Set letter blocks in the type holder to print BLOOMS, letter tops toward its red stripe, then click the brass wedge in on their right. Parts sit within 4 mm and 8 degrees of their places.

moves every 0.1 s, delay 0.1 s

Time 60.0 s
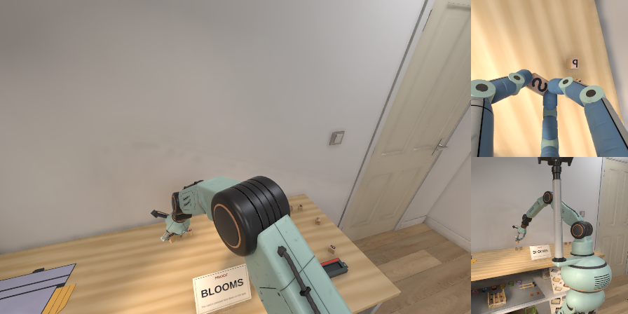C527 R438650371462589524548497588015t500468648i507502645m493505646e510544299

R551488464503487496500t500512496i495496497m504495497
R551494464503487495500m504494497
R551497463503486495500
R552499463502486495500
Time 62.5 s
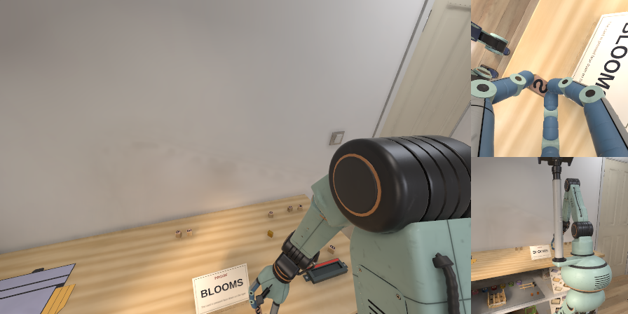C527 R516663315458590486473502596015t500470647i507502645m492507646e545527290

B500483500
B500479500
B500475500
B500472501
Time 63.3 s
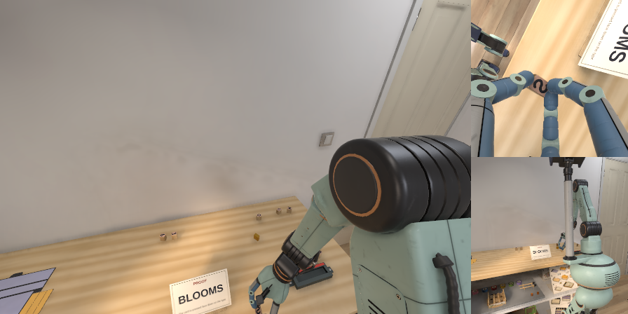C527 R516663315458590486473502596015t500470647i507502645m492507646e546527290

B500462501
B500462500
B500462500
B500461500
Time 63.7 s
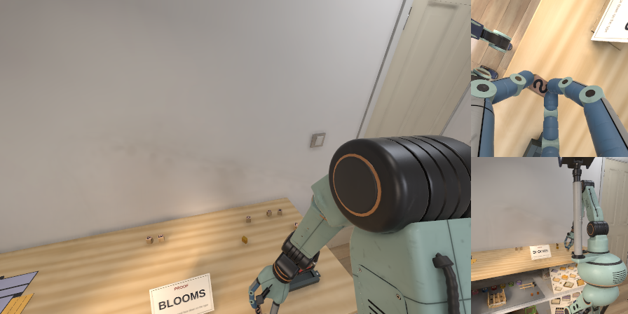C527 R516663315458590486473502596015t500470647i507502645m492507646e544527290

B500462501
B500463501
B500464500
B500466500
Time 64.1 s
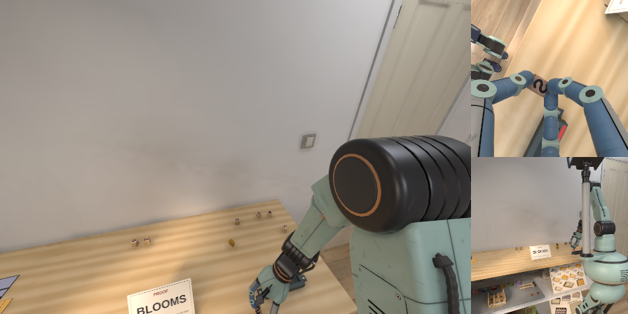C527 R516663315458590486473502596015t500470647i507502645m492507646e546527290

B500468500
B500471501
B500474501
B500477500
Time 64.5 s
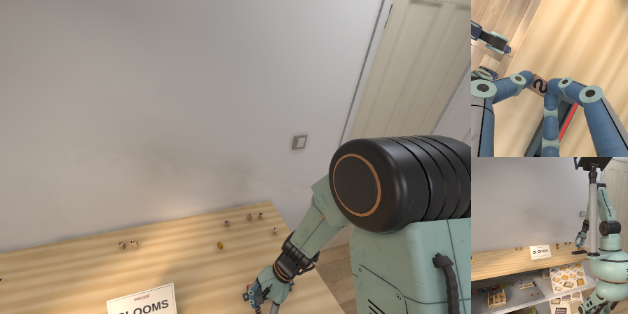C527 R516663315458590486473502596015t500470647i507502645m492507646e545527290

B500481500
B500484500
B500488500
B500492500
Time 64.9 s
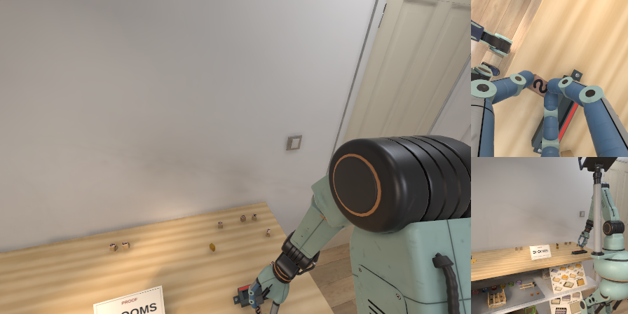C527 R516663315458590486473502596015t500470647i507502645m492507646e544527290

B500496500
hold
hold
hold
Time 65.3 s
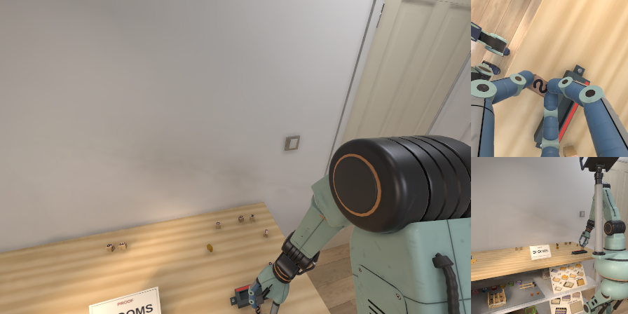C527 R516663315458590486473502596015t500470647i507502645m492507646e544527290

hold
R500501501
R498503505
R495507511
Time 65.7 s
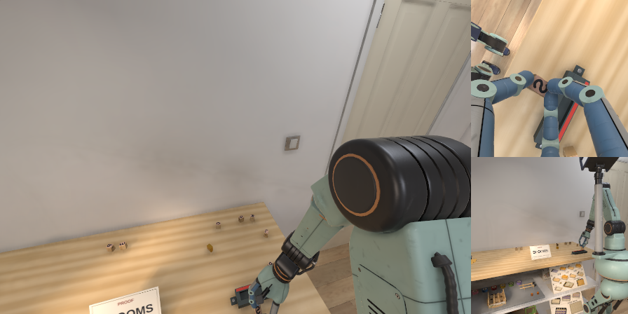C527 R516664316458590486473502596015t500470647i507502645m492507646e544528291

R490511521
R486514531
R485514533
R486513530
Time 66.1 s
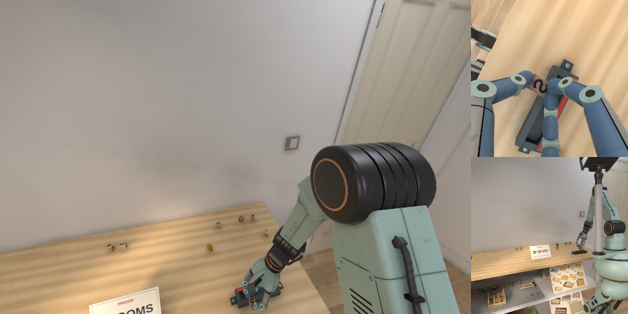C527 R511669326458590486473502596015t500470647i507502645m492507646e542532297

R491512519
R496510509
R498506503
hold
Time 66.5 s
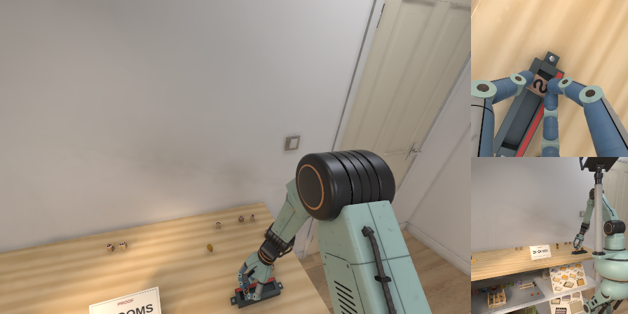C527 R508673333458590486473502596015t500470647i507502645m492507646e539538304

R500500500
hold
hold
R500499501502498505500
R500498501505495509500
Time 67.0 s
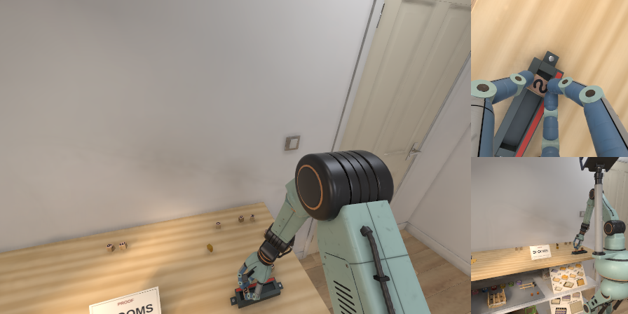C527 R508674333458590487473501596015t500470647i507502645m492507646e539539305

R501498501507493514500
R501498500508492516500
R500498501506494511500
R499498502503497505500
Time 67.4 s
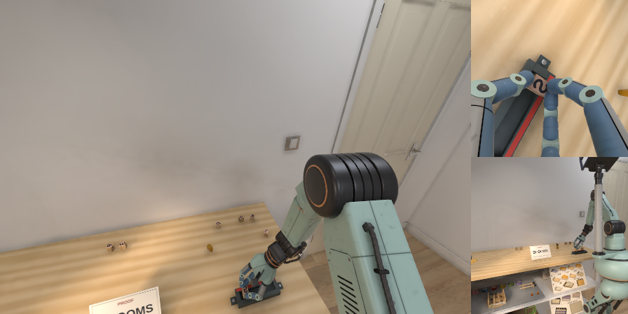C527 R507672333442581490464486592015t500470647i507502645m492507646e544541307

R499499502501499502500
hold
hold
R498503499
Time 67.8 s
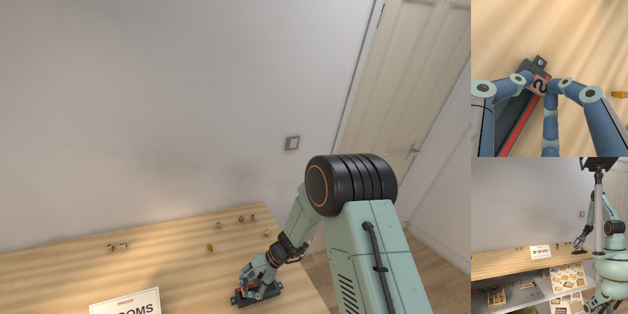C527 R507672334440579490463484591015t500470647i507502645m492507646e545541308

R497506498500499501500
R498508499
R499510500
R498510499
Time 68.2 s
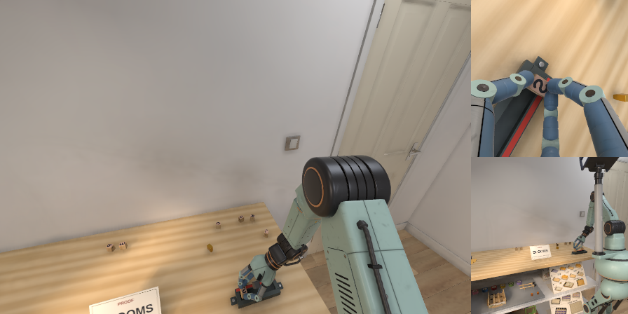C527 R506675334439579489462483591015t500470647i507502645m492507646e545543310

R498509499
R498507499
R499505500
hold
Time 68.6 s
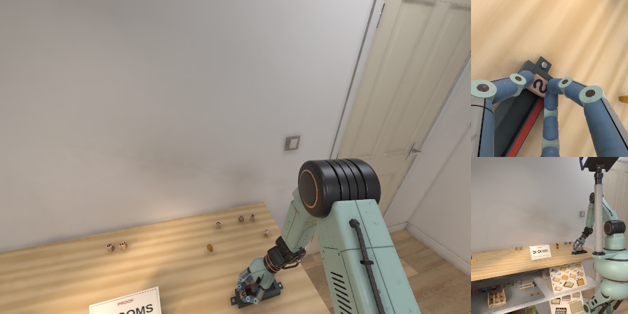C527 R505678333439579489462483591015t500470647i507502645m492507646e544546313

R500501500
hold
hold
Rt500493500i503502500m497502500
Rt500494500
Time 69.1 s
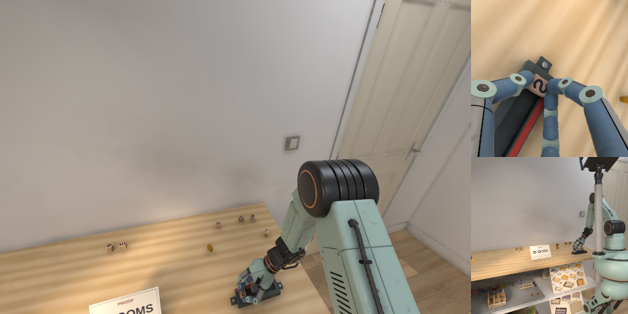C527 R505679333439579489462483591015t500470647i507502645m492507646e544547313

hold
Rt500493500i503502500m496501500
Rt500493500i503502500m498500500
Rt500493500i502502501
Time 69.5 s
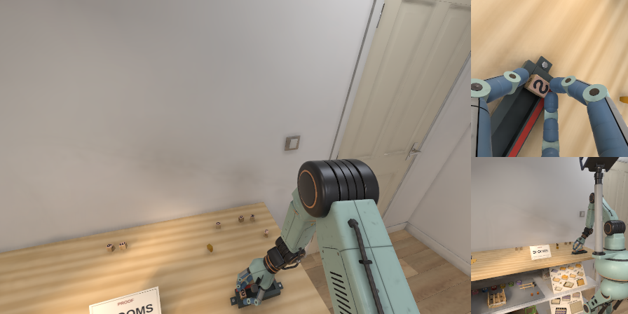C527 R505679333439579489462483591025t500462647i510504645m489509646e544547313

Rm500499500
Ri501502501
hold
Rm500499500
hold
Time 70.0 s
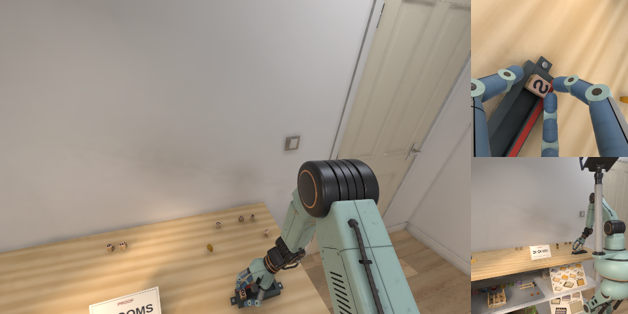C527 R505679333439579489462483591031t500457647i512506646m488508646e544547313

hold
R500496501
R499490503501502499500
R497481512502510497500
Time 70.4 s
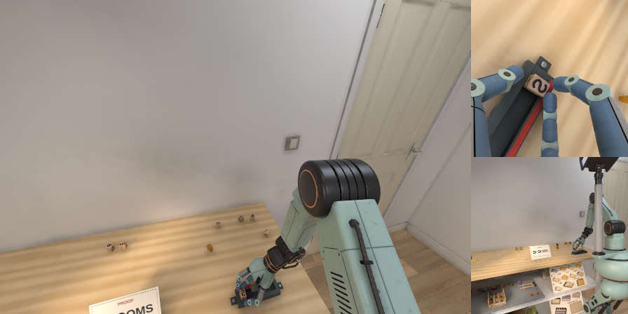C527 R505678334439579490463483591031t500457647i512506646m488508646e544546313

R496475523503520494500
R495478538503532491500
R495486550501541489500
R498493556497545492500
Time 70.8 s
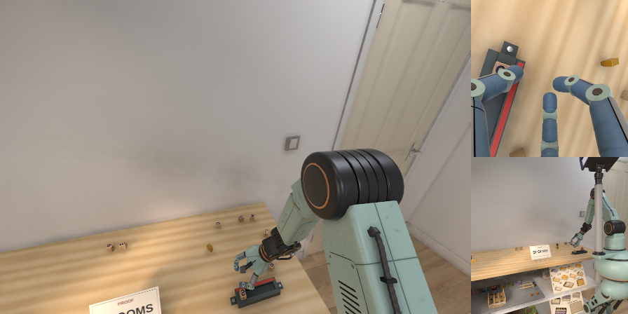C527 R504669347449585513496482598031t500457647i512507646m488507646e541537304

R502497557495545496500
R506499553495541500500
R508499547496537502500
R509499542497532503500
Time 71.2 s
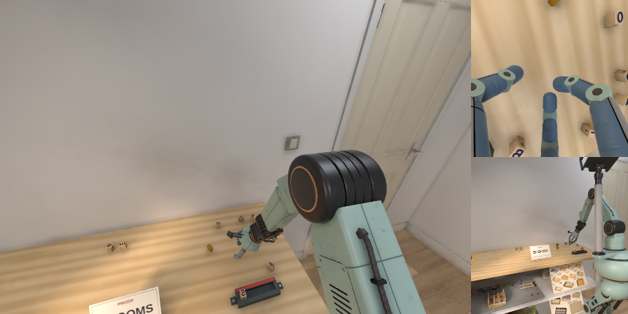C527 R505668370468589533554488583031t500457647i512507646m488507646e536538304

R509500537498528504500
R510501534498526505500
R510500531498523504500
R511501528499522504500
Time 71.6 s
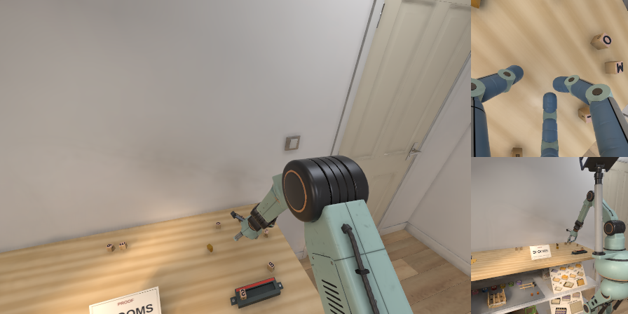C527 R510668388479589540585497552031t500457647i512507646m488507646e535544310

R511501526499521504500
R510501524499520504500
R510501523499519503500
R512502523500519503500
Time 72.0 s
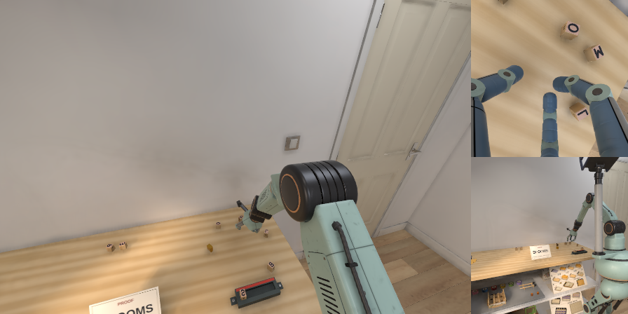C527 R515669399487589544597503525031t500457647i512507646m488507646e535549314

R513502524500519502500
R514502525499521502500
R515502527499522502500
R516503526500522501500
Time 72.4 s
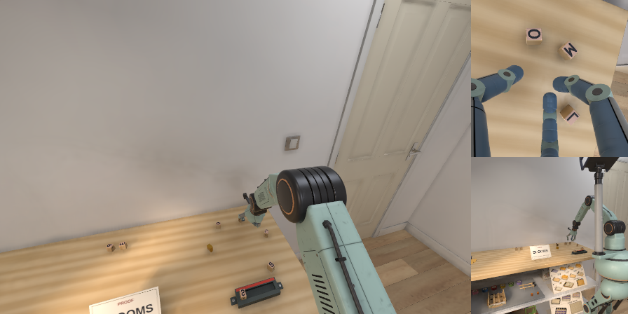C527 R521670410497589545600506495031t500457647i512507646m488507646e535555318

R515504523500520501500
R511504517500515501500
R507503511500510500500
R503501505
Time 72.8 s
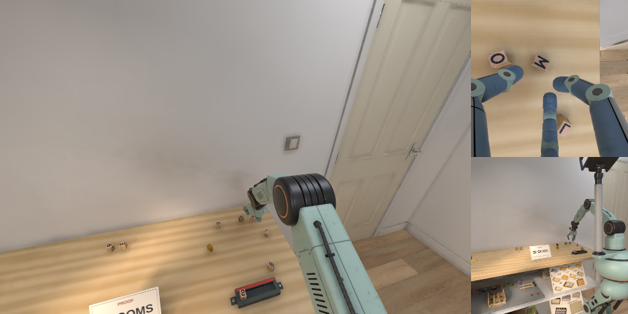C527 R525671417506589544596507473031t500457647i512507646m488507646e535561322

hold
R500500500500500500500
hold
hold
R500505502
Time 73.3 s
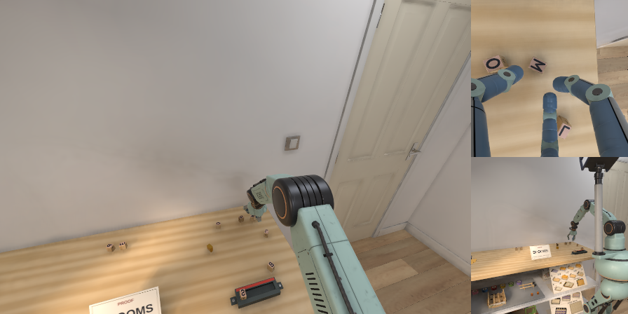C527 R526671418507589544596507471031t500457647i512507646m488507646e535562323

R499511505500499500500
R500518509
R500522511499498500500
R500521510
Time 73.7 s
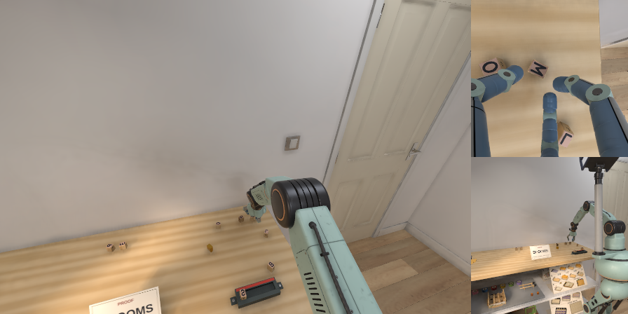C527 R526677421506590544596507472031t500457647i512507646m488507646e535569326

R500516508
R499509505
R499504502
R499501501
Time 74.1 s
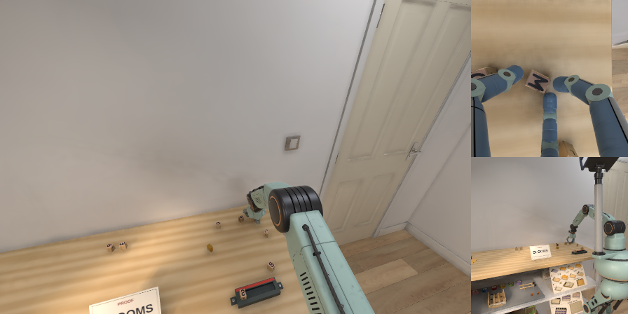C527 R525683424506590543596506473031t500457647i512507646m488507646e534574328

hold
hold
hold
Rt500507500i496498499m504497499
hold
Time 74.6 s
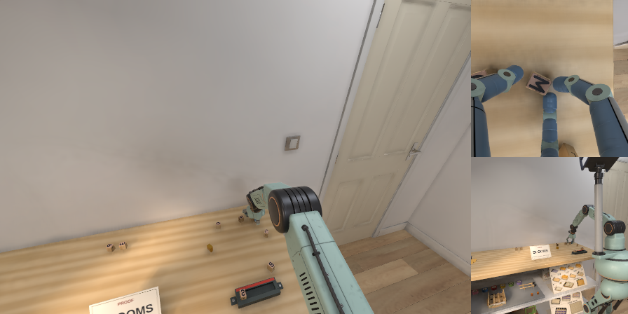C527 R525683424506590543596507473029t500458647i511506646m489507646e534574328

Rt500507500
Rt500507500i496498499m504497499
Rt500507500i496498499m504497499
Rt500507500i496498499m504497499
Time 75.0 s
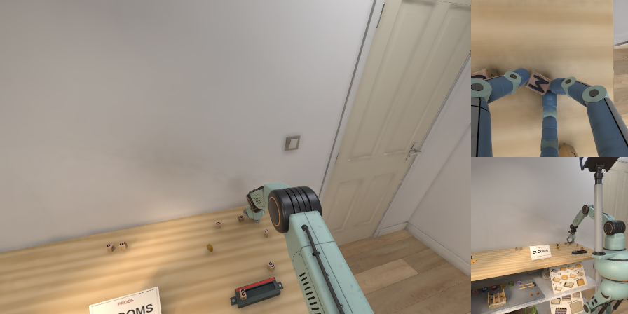C527 R525683424506590543596507473019t500465647i508505645m492505646e534574328

Rt500509499i496497499m505497498
Rt500510498m505496497
Rt500512497i496495498m506494496
Ri495494496m505493496
Rt500512497i495493496m504492496
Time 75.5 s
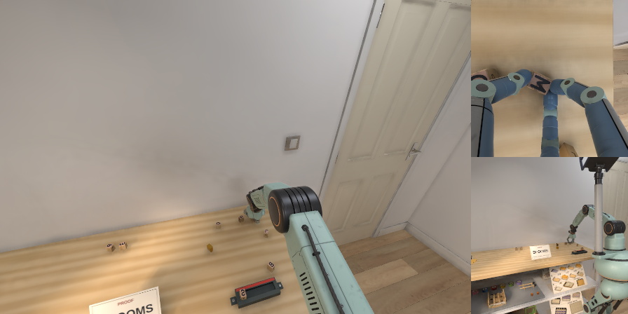C527 R525683424506590543596507473017t500468648i507505646m494505646e534574328

hold
hold
R500496500
R500490499500499500500
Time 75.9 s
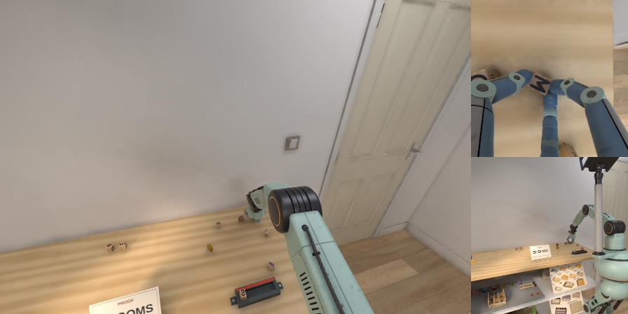C527 R525683424506590543596507473016t500468648i507505646m493505646e534574328

R497478493501494501500
R493470484501488501500
R489472474500482500500
R487481468499477500500
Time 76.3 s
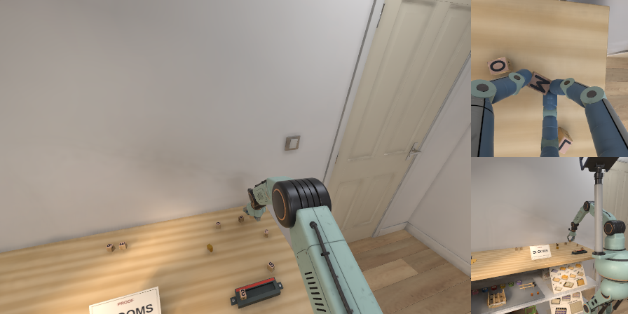C527 R522672417498589545599507490016t500468648i507505646m493505646e536562322

R487488467500476500500
R488493468500477499500
R489496468500478498500
R489497468500477497500
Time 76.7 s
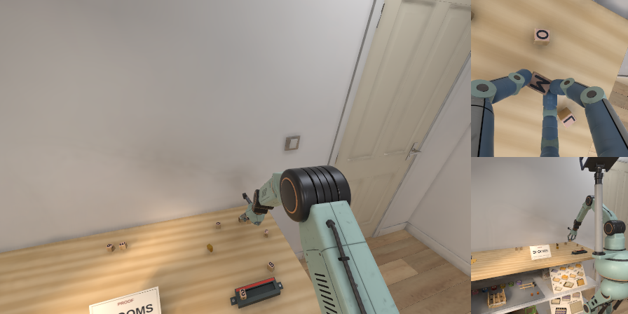C527 R518668405486589543598506519016t500468648i507505646m493505646e537553317

R489498467500476497500
R490499465500476497500
R491499463501474496500
R491499461502472496500
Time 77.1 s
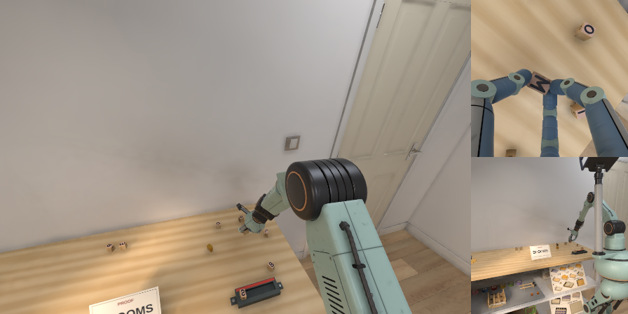C527 R513667388476590537583499556016t500468648i507505646m493505646e538544310

R492500456502468496500
R494500451502465497500
R496501447501462498500
R497502444499459499500
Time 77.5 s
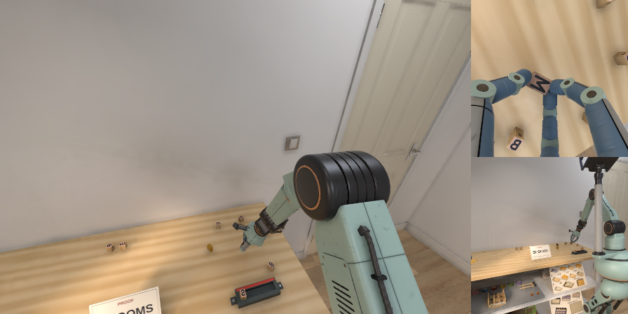C527 R510667370466590527551494586016t500468648i507505646m493505646e539539305

R500504445496459501500
R502505448494461502500
R504507456493467501500
R504507466492473500500
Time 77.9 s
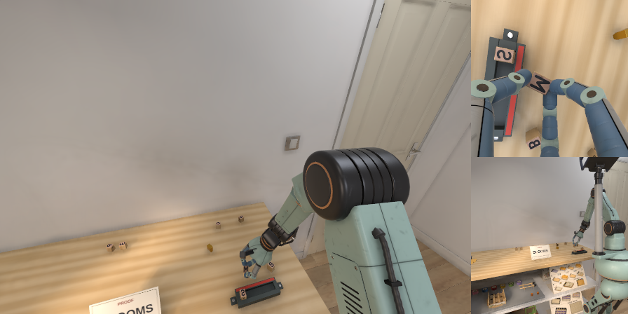C527 R510669344457590497491499600016t500468648i507505646m493505646e542537303

R504506477493481500500
R503505487495488500500
R502503494
hold
